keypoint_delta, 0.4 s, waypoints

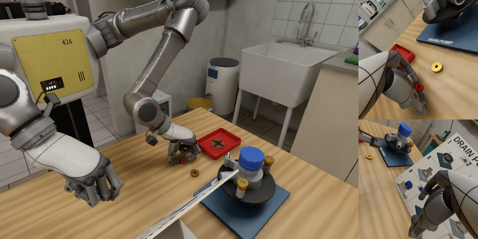R -163 344 269, 0 100 0, 97 0 -26, 23, tips 15 24 122, 17 78 124, 7 47 80, -11 44 71. L 14 474 500, 0 100 0, -96 0 -29, 13, tips 16 -30 122, 18 -71 123, 7 -47 80, -11 -44 72. Base. Camera 477, 0 53 85, 100 0 0

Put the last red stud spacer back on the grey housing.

R501499501503501499494501501t500500500i500500500m500500500r500500499 L501502500509501504487501497t502491500i501506500m500500500r500500500 B500500500
